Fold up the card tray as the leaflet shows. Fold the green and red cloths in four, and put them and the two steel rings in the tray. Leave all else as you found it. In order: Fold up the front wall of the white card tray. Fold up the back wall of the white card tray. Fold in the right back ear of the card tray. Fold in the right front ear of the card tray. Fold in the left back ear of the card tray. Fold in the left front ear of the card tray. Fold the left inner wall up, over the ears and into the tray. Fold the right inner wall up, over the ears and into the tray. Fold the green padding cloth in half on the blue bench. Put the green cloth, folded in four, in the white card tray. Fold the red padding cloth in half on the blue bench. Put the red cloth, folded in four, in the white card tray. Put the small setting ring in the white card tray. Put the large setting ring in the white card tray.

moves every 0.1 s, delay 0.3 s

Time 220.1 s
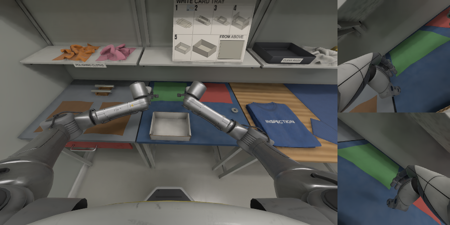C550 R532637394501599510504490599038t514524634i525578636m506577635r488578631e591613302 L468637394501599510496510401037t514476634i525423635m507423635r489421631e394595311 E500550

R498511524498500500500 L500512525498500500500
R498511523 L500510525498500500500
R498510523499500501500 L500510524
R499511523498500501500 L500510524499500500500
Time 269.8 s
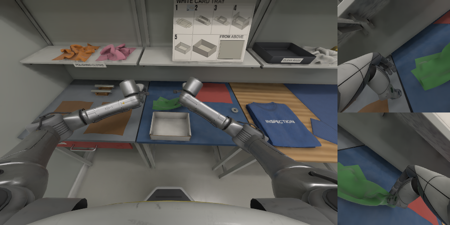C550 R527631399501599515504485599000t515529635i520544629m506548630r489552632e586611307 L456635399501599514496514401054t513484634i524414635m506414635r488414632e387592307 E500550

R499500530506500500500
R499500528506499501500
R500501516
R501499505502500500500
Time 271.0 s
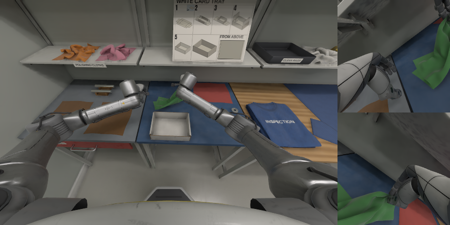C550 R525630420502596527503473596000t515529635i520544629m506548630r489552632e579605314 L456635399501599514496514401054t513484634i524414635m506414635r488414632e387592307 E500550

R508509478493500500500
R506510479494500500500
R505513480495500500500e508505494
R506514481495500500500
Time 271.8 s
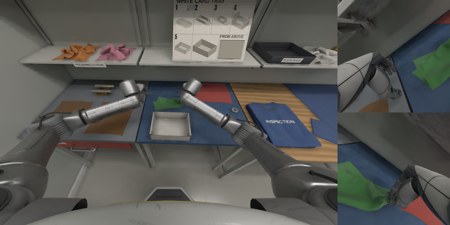C550 R529639404501599513504487599000t515529635i520543629m506548630r489552632e586610308 L456635399501599514496514401054t513484634i524414635m506414635r488414632e387592307 E500550

R505513483496500500500
R504509488
hold
hold
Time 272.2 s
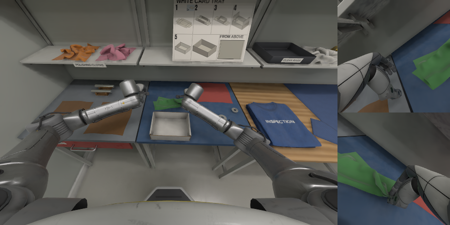C550 R531645396501600507504493600000t515529635i520543629m506548630r489552632e589613303 L456635399501599514496514401054t513484634i524414635m506414635r488414632e387592307 E500550

hold
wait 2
R502500495498500500500
R505501490497500500500
R507502488497500500500
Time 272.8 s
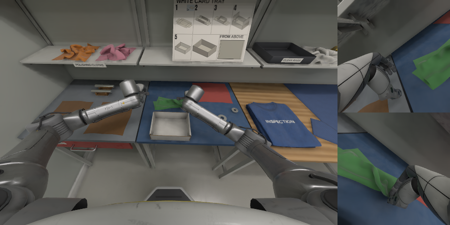C550 R532647394501600505504495600000t515529635i520543629m506548630r489552632e590615301 L456635399501599514496514401054t513484634i524414635m506414635r488414632e387592307 E500550

R506502488497500500500
hold
R501499497499500500500
hold
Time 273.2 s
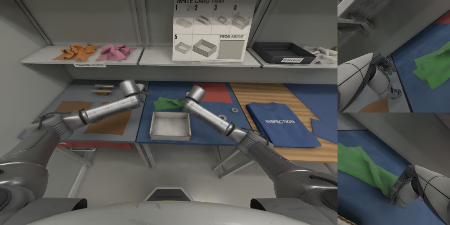C550 R534648391501600501504499600000t515529635i520543629m506548630r489552632e591615300 L456635399501599514496514401054t513484634i524414635m506414635r488414632e387592307 E500550

hold
Ri501503501m500509503r500506500
Ri500506501m500507500
Rm500507500r501506500
Ri501513505m500510503r501510502
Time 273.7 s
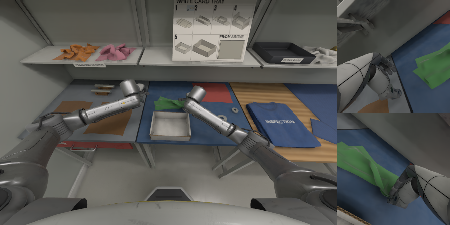C550 R534648389500600500504500600000t515529635i520543629m506548630r489552632e592615299 L456635399501599514496514401054t513484634i524414635m506414635r488414632e387592307 E500550

Ri501513505m500511505r500510502
Ri502513505m500512504r500511502
Ri501513504m500510503r500511502
Ri501514503m500510502r500511501
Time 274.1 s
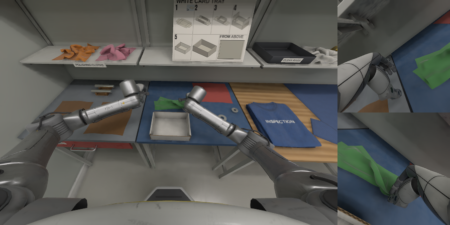C550 R534648389501600500504500600005t516533634i521551631m506557631r490559632e592615299 L456635399501599514496514401054t513484634i524414635m506414635r488414632e387592307 E500550

Ri501513502m500510501r500511501
Ri501511501m500510501r500510500
Ri501512500m500510500r500510500
Ri501511500m500510500r500510500
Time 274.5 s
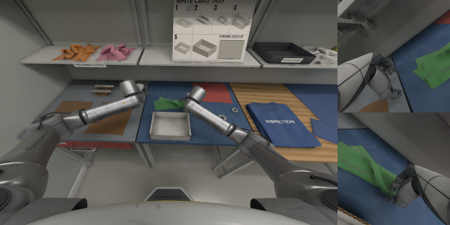C550 R534648390501600500504500600020t516534634i522569637m506572637r489574635e592615299 L456635399501599514496514401054t513484634i524414635m506414635r488414632e387592307 E500550

Ri501511500m500510500r500510499
R500496497499500500500i501512499m500511500r500510499
R501493495498500500500i500511499m500511500r500510498
R501494492i500510498m500510499r499510498
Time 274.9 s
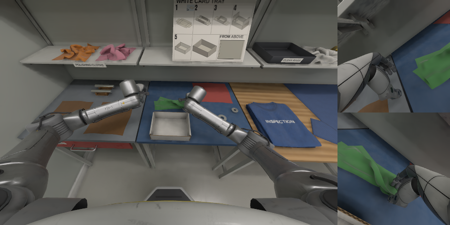C550 R534648389501600500504500600034t516534634i524584638m506584637r489587635e592615299 L456635399501599514496514401054t513484634i524414635m506414635r488414632e387592307 E500550

R500499489i500511498m500510498r499510498
R500506491m500508498
R500512495r500504499
R500512498e500501498
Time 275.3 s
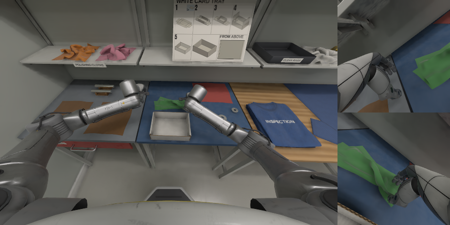C550 R534646388501600498504502600047t516534634i524598637m506598637r489599633e592615299 L456635399501599514496514401054t513484634i524414635m506414635r488414632e387592307 E500550

R501509499m500501500
R501504499
hold
Rt500501500
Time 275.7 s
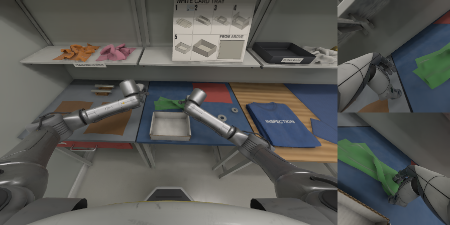C550 R534651385501600498504502600055t516534634i524606635m506605635r489606631e593617297 L456635399501599514496514401054t513484634i524414635m506414635r488414632e387592307 E500550

hold
R500497500
R500488500
R500480500
R500484500
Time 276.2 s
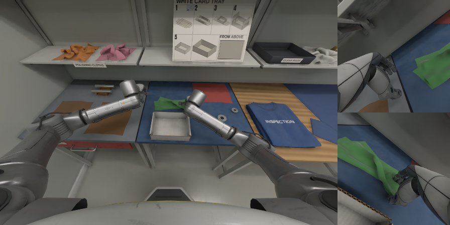C550 R534652385501600498504502600055t516535634i524606635m506606635r489606631e593617297 L456635399501599514496514401054t513484634i524414635m506414635r488414632e387592307 E500550

hold
hold
hold
hold
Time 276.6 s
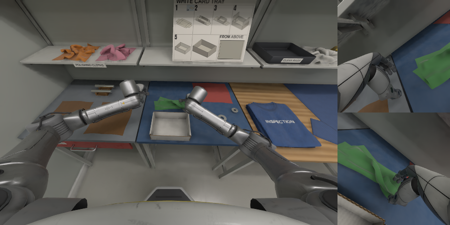C550 R534646386501600498504502600054t516535634i524606635m506606635r489607631e593615298 L456635399501599514496514401054t513484634i524414635m506414635r488414632e387592307 E500550

Ri501495500m500492500r500492500
Ri501486502m500487500r500486501
Ri501486502m500487500r500486501
Ri500486501m500489500r500486500
Rm500490500r500488499
Ri500495499m500490500
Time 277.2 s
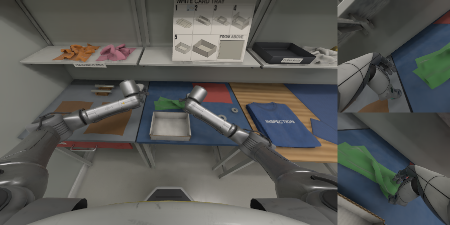C550 R534646386501600498504502600048t516535634i525600636m506599635r489599632e593615299 L456635399501599514496514401054t513484634i524414635m506414635r488414632e387592307 E500550

Rt500499500i500496499
Ri500496499
Ri500496499
hold
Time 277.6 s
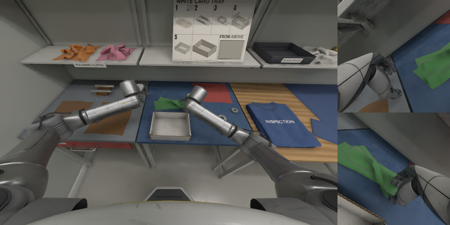C550 R534646386501600498504502600034t516535634i525586637m506585635r489583631e593615299 L456635399501599514496514401054t513484634i524414635m506414635r488414632e387592307 E500550

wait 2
R501502499
R501506499
R500507499
R500507500
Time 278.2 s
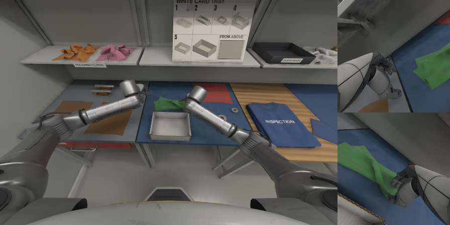C550 R534646386501600498504502600031t516534634i525581635m506582635r489582631e593615299 L456635399501599514496514401054t513484634i524414635m506414635r488414632e387592307 E500550

R501507500
R501507499
R500504499
hold
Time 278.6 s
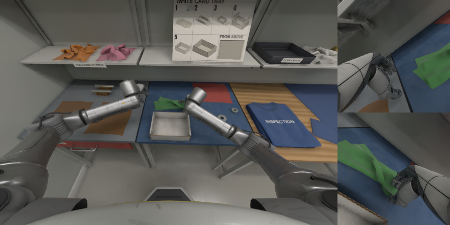C550 R534649386500600498504502600031t516534634i525581635m506582635r489582631e593616298 L456635399501599514496514401054t513484634i524414635m506414635r488414632e387592307 E500550

hold
hold
R500499499498500500500t498490500i500496500m500496500r500495500
R501499500497500500500t498487500i500499500m500499500r500499500
R501499502t498485500i500503500m500503500r500503500
